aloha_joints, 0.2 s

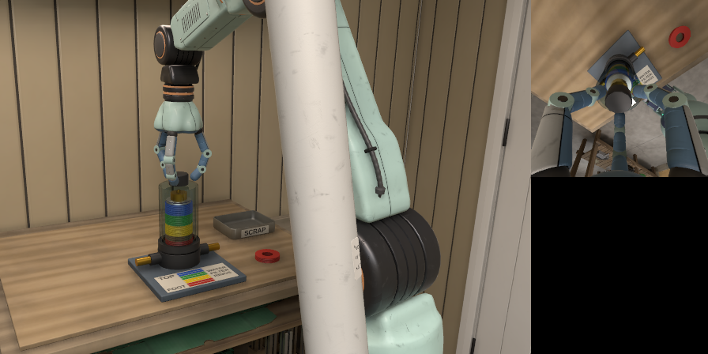R joints 21 11 90 4 68 163, 440 -166 1031, 1 0 -100, -100 9 -1, 45, tips 0 -30 146, 26 15 146, -26 15 146. Torso joints 190. Base. Camera -232 549 1275, 53 -81 -24, -83 -55 4
[0.372, 0.187, 1.579, 0.070, 1.195, 2.837, 0.31, 0.000, -0.030, 0.146, 0.026, 0.015, 0.146, -0.026, 0.015, 0.146, 0.190, 0.000, 0.000, 0.000]

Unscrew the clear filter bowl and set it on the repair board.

[0.373, 0.188, 1.579, 0.071, 1.194, 2.929, 0.31, 0.000, -0.030, 0.146, 0.026, 0.015, 0.146, -0.026, 0.015, 0.146, 0.190, 0.000, 0.000, 0.000]
